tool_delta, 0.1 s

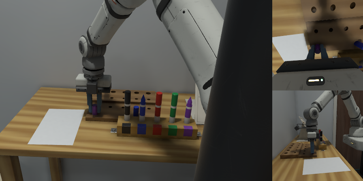R -126 428 743, 0 100 -1, 100 0 -2, 18. Base. Camera 463, 2 43 90, 100 -4 0

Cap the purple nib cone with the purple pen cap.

R500500488500500500482
